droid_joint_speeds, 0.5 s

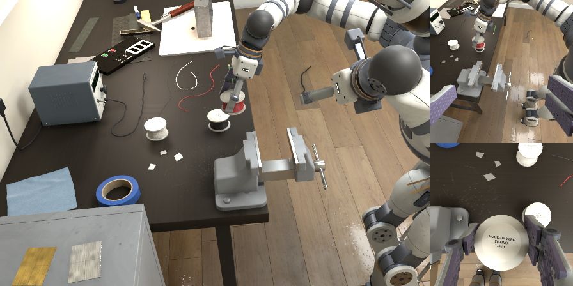R joints 125 36 91 99 -98 -86 -117, 519 -139 905, 40 1 -92, 0 -100 -1, 65. L joints 150 72 99 98 147 92 -29, 322 223 1137, 12 -77 -63, -98 -18 3, 120. Torso joints 386. Camera 527 970 1639, 3 -78 -62, -99 4 -10

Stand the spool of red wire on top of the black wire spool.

[0.01, 0.05, -0.03, -0.04, 0.00, 0.03, -0.07, 0.54, 0.01, 0.00, 0.01, -0.01, 0.00, 0.01, 0.01, 0.00, -0.003]
